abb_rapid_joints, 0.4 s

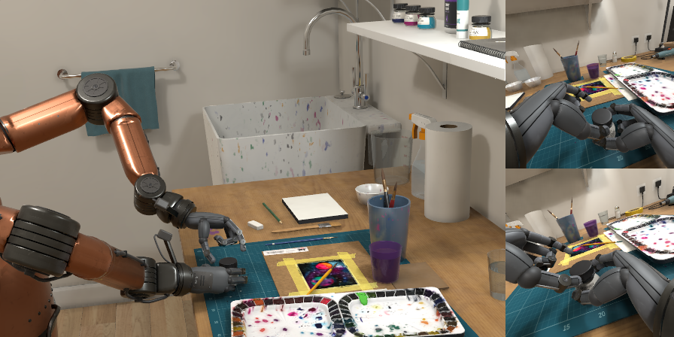R joints 48 72 41 113 -22 -45 17, 576 -100 25, 49 79 -37, 85 -53 1, 39, tips 13 12 104, 20 63 105, 5 64 106, -8 34 55. L joints 11 64 34 106 10 -39 -14, 574 -90 68, 24 -65 -72, -97 -11 -22, 36, tips 12 -6 104, 13 -73 105, 5 -36 62, -8 -34 55. Torso joints 18. Camera 435 -1484 656, 14 95 -28, 99 -16 -6
T_ROB_R: MoveAbsJ [47.5,71.5,41.0,113.2,-22.1,-45.1,17.2], vmax, fine, tool0;
T_ROB_R: g_MoveTo 38.7;
T_ROB_R: Set_thumb [12.5,12.4,104.5];
T_ROB_R: Set_index [19.8,63.3,105.2];
T_ROB_R: Set_middle [5.3,64.1,105.5];
T_ROB_R: Set_ring [-8.4,33.7,55.3];
T_ROB_L: MoveAbsJ [11.4,64.1,33.6,105.9,9.9,-39.1,-14.1], vmax, fine, tool0;
T_ROB_L: g_MoveTo 36.3;
T_ROB_L: Set_thumb [12.2,-5.6,104.0];
T_ROB_L: Set_index [13.0,-72.7,105.0];
T_ROB_L: Set_middle [5.5,-36.2,62.3];
T_ROB_L: Set_ring [-8.3,-34.0,55.1];
Set_torso [18.4];

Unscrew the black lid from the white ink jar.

T_ROB_R: g_MoveTo 36.2;
T_ROB_R: Set_thumb [12.5,11.4,104.5];
T_ROB_R: Set_index [19.9,55.7,105.3];
T_ROB_R: Set_middle [5.3,63.1,105.5];
T_ROB_R: Set_ring [-8.4,33.7,55.2];
T_ROB_L: MoveAbsJ [2.2,57.3,23.6,101.4,17.4,-23.6,-25.0], vmax, fine, tool0;
T_ROB_L: g_MoveTo 36.0;
T_ROB_L: Set_thumb [12.2,-5.9,104.0];
T_ROB_L: Set_middle [5.5,-36.6,61.7];
T_ROB_L: Set_ring [-8.2,-34.2,54.4];
